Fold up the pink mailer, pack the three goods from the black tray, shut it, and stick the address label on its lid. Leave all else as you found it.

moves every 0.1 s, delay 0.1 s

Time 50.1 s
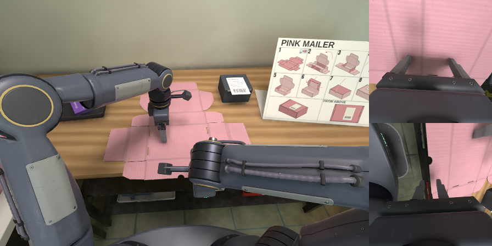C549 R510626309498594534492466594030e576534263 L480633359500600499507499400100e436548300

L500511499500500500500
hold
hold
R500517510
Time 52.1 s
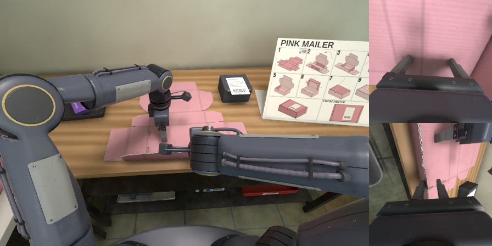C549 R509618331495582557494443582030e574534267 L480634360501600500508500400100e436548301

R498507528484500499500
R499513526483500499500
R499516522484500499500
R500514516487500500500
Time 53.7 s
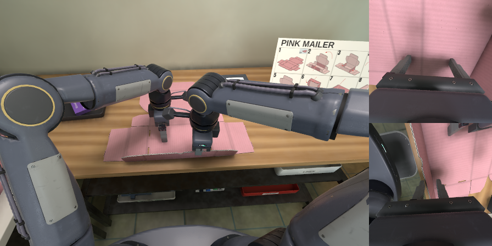C549 R512616327496600509509492599025e571535277 L480634360501600500508500400100e436548301

R545485474502543514500
R550497475502543514500
R548501477502540513500
R531501485501526508500
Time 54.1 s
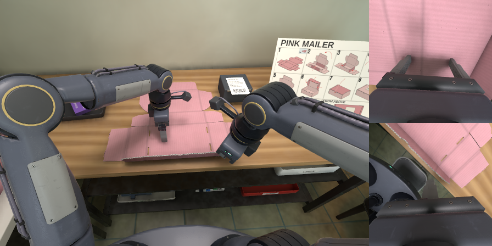C549 R530610317483597519566497575000e582537247 L480634360500600500508500400100e436548301

R510500495500510503500
hold
hold
R500500501
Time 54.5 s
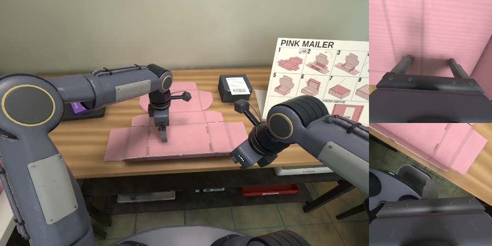C549 R536610314482596522577501563000e583540234 L480634360500600500508500400100e436548301

hold
R502510504500509502500
R507529511501525508500
R508545519502538512500
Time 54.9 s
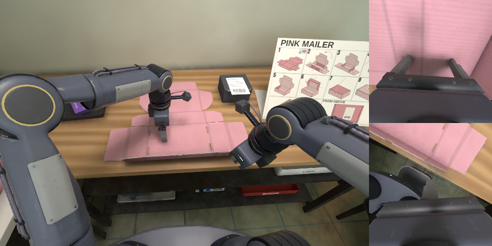C549 R536613316482595523582502557000e583540235 L480634360500600500508500400100e436548301

R504551524503544514500
R500538526501534512500
R500514527497517509500
R500496529493504507500
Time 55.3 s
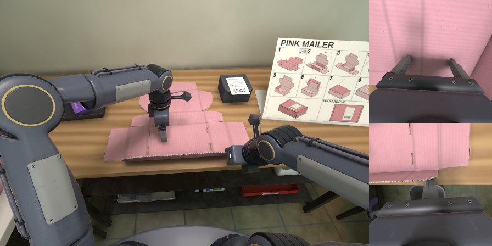C549 R538630325480592534598518509000e579536243 L480634360500600500508500400100e436548301

R496490527491499508500
R490490526489497510500
R484490523489496510500
R480492518489496509500
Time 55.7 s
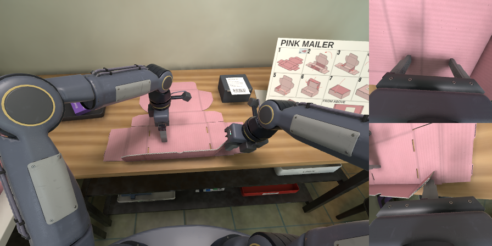C549 R535627336468593521595531507000e579535258 L480634360500600500508500400100e436548301

R475494514489496509500
R473497508489496507500
R471499502490496503500
R471500496492496501500
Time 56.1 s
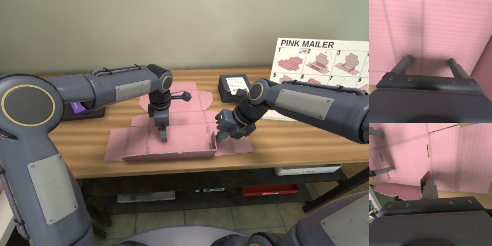C549 R525625341458591503591542506000e578536273 L480634360500600500508500400100e436548301

R474502491496498500500
R477504487
R482505483500500500500
R486505484
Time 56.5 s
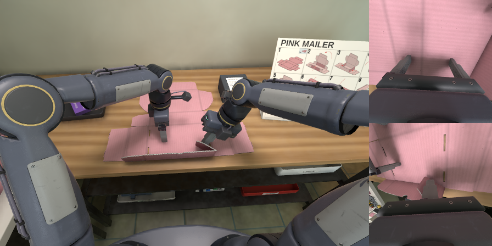C549 R515626337458591497591542507000e575537279 L480634360500600500508500400100e436548301

R492504488
R496503492
hold
R504498505
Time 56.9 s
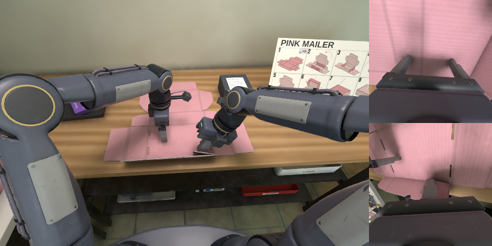C549 R512627333458591497590542507000e575536278 L480634360500600500508500400100e436548301

R512494517
R522492522501501500500
R529494519503501500500
R532497510507503499500
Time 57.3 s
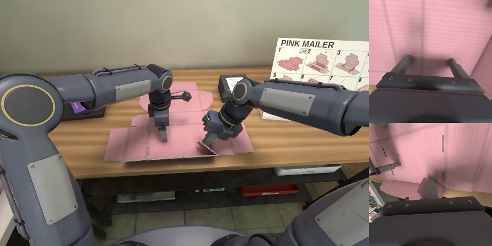C549 R518625339458591498590542507000e576537279 L480634360500600500508500400100e436548301

R533500502510504497500
R535497501508503493540
R539492508502501488540
R542491516497500485540
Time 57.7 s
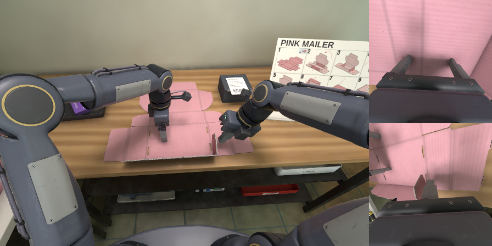C549 R533624342464593510593536507000e578536270 L480634360500600500508500400100e436548301

R541496519495499484540
R536509518494499483540
R527525517494498483540
R516528513496499487540
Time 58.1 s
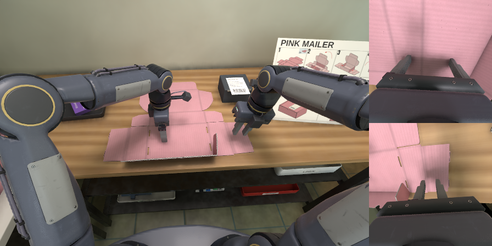C549 R549625349486599503599514507033e577537276 L480634360500600500508500400100e436548301

R506516506498499493539
R501503501
hold
hold
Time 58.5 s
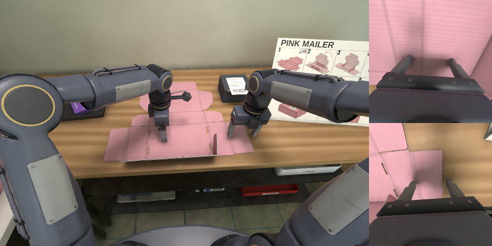C549 R552631352495600499600505508080e576539285 L480634360500600500508500400100e436548301

hold
hold
hold
R499499499
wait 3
R498506500
R496510501
R494509501
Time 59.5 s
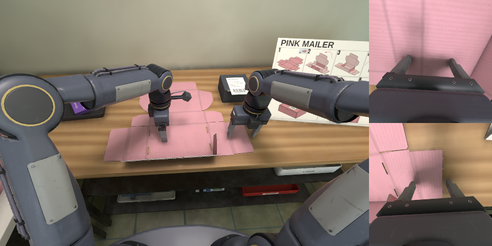C549 R551631352495600500600505508080e576539285 L480634360500600500508500400100e436548301

R494504500
R494501499
R493499499
R494497499
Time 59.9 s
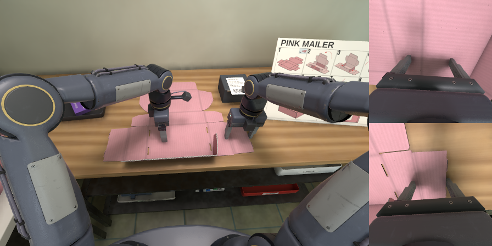C549 R549634352495600500600505508080e575539287 L480634360500600500508500400100e436548301

R494494499
R494490499 L500512498
R493488499
R491486499
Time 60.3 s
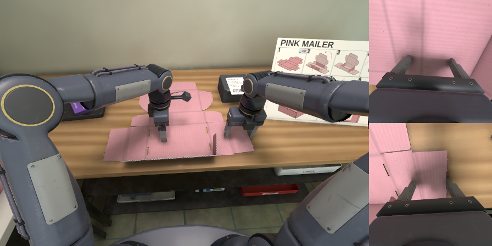C549 R549632352496600500600504508081e574539286 L480634360500600500508500400100e436548301

R490485499
R488484499
R486485498
R484485498
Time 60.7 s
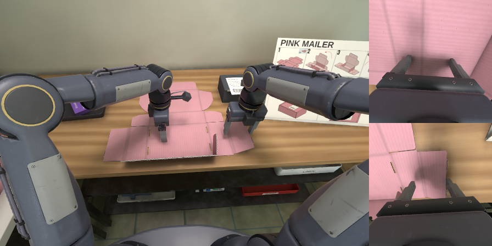C549 R547626352497600500600503507081e574538284 L480634360500600500508500400100e436548301

R482486498
R481488498
R481490498
R485494499
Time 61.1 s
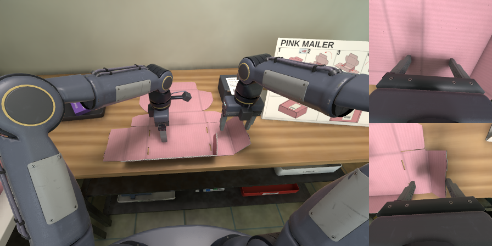C549 R542620351497600500600503508080e573537283 L480634360500600500508500400100e436548301

R491498499
R503503500
R515508501
R522515501
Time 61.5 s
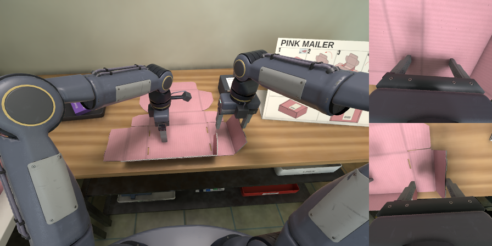C549 R540618351496600500600504508080e573537283 L480634360500600500508500400100e436548301

R525520501500500503470
R529524501499500513500
R529525501498500523500
R514515501499500522500
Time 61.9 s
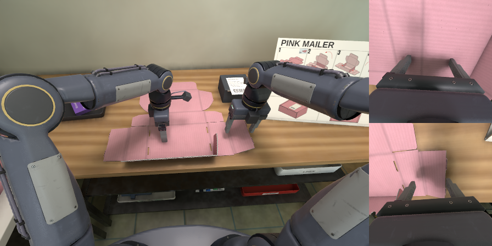C549 R550626352489599499599511508080e576538283 L480634360500600500508500400100e437548301

R493500500500500515500
R482482499500500510500
R482468498500500509500
R479460498499499509500
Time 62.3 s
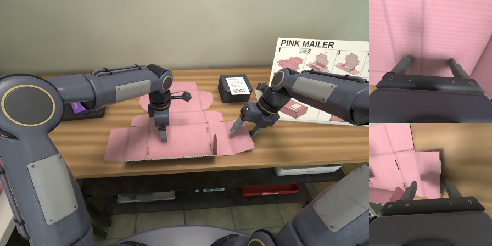C549 R550627352464593497593536507064e580540283 L480634360500600500508500400100e436548301

R472459498499499510500
R464462497499500508500
R459465497500500506500
R460474497500500503500
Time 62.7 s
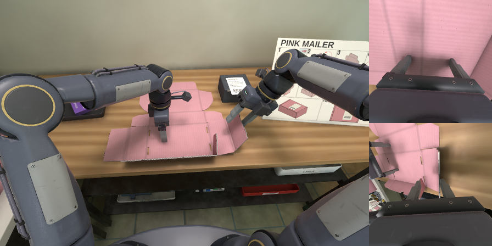C549 R540611351453588496588547507050e579538279 L480634360500600500508500400100e436548301

R462482497
R462490497
R460494497
R463499497
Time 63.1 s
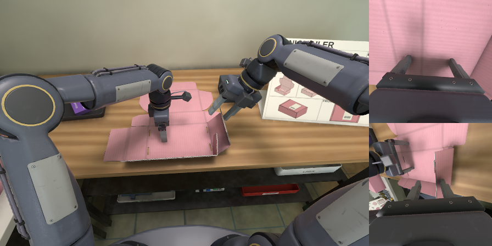C549 R524603350451587496587549507050e577537279 L480634360500600500508500400100e436548301

R469502497
R483503498
R497501499500500499500
R522500501501500493500
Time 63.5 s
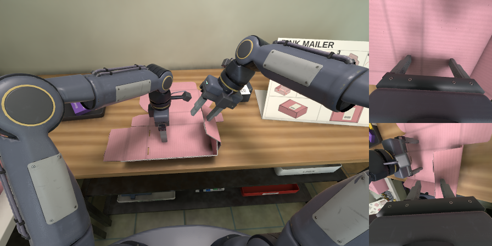C549 R512603349451587496587549507050e575537282 L480634360500600500508500400100e436548301

R544501503501500485500
R557511504501500480500
R556520506501500478500
R548520513501500479500
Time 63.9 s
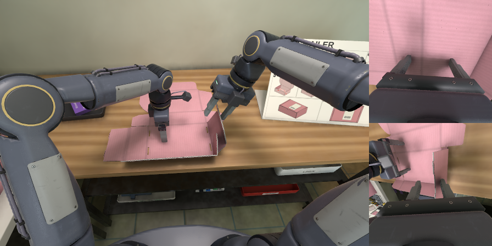C549 R526604350467594497594534508050e575537280 L480634360500600500508500400100e436548301

R534513523501500483500
R517507539501500489500
R502505551501500495500
R493516551
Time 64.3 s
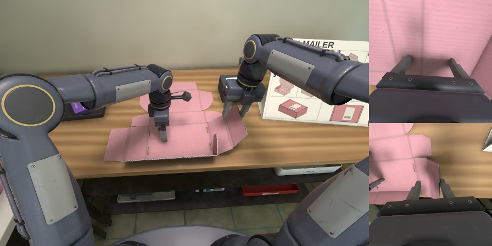C549 R541610360489599499599511508050e573539288 L480634360500600500508500400100e436548301

R489530542501500498500
R486544523
R484550510501500499500
R490536501
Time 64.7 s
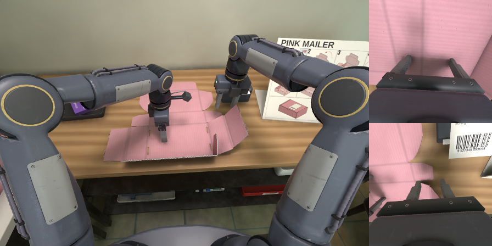C549 R537621377492600499599508508050e567547305 L480634360500600500508500400100e436548301

R496513500
hold
hold
R498506499
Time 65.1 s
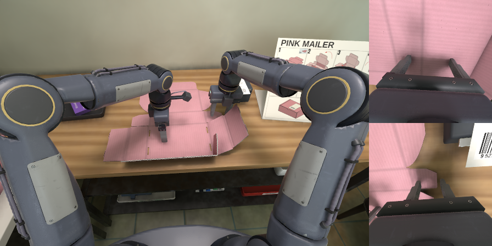C549 R534631377493600500599507508050e565549308 L480634360500600500508500400100e436548301

R497511500
R496510500500499499500
R496504500
R494500499500500500500
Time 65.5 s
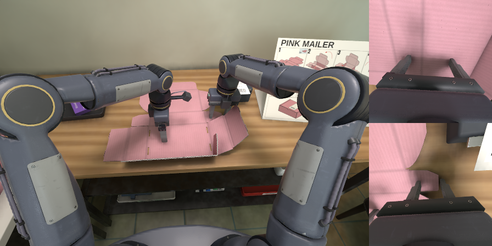C549 R533634377494600500599506509050e565550309 L480634360500600500508500400100e436548301

R493500499
R494498499
R494495499
R494490499
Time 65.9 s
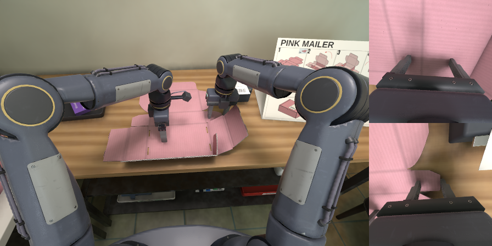C549 R532634377494600500599506508051e564550309 L480634360500600500508500400100e436548301

R494487499
R493485499
R492485499
R491488499
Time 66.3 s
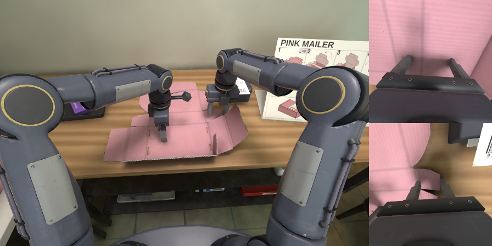C549 R531629377494600500600506508051e563549308 L480634360500600500508500400100e436548301

R493492499500499502500
R501501499500499506500
R508509500500500511500
R509515500499500513500e523508501
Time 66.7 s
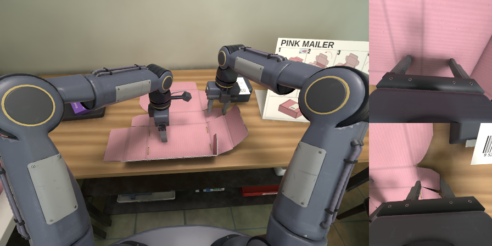C549 R531627377490599499599510509050e564548307 L480634360500600500508500400100e436548301

R505514500499500512500
R499509500499500508500
R496503499500500506500
R495498499500500506500
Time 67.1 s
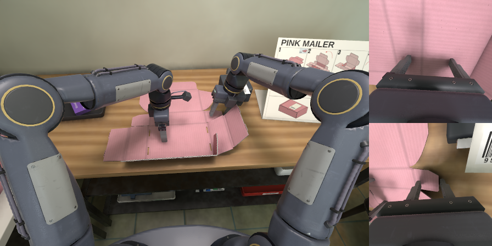C549 R532632377475597498597525508050e571551308 L480633360500600500508500400100e436548301

R496494499500500508500
R494488499499500510500
R492482499499500511500
R488479498499500510500
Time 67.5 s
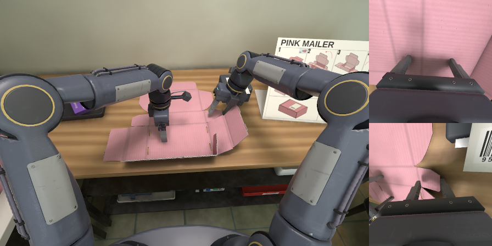C549 R531629377464593497593536508050e574551308 L480633360500600500508500400100e436548301

R484478498500499507500
R480481498500499502500
R476485498500500497500
R472489498500500494500
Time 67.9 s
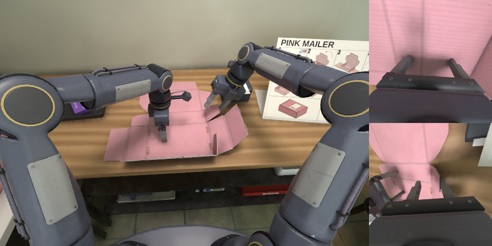C549 R525621377458591496590542508050e575551306 L480633360500600500508500400100e436548301

R470493497501500492500
R470498497500500496500
R471502497500500502500
R475508498499500510500
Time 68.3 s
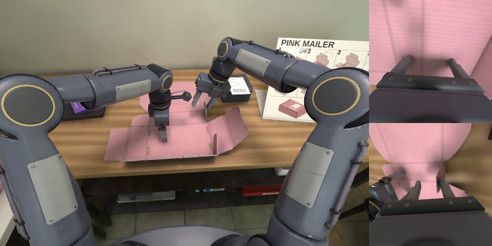C549 R513619376465594497593535508050e567549308 L480633360500600500508500400100e437548301

R477511498499500515500
R483515498499500517500
R488515499499500517500
R493513499499500513500
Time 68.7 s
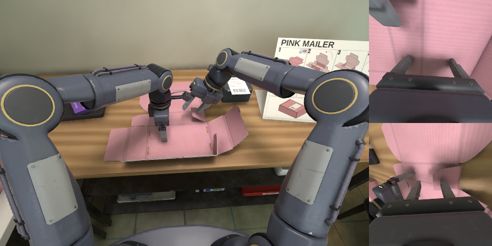C549 R504624375447584495584554508050e570552310 L480633360500600500508500400100e436548301

R497509500500500509500
R499504499
R500500499500500500500
R504492499500500488500
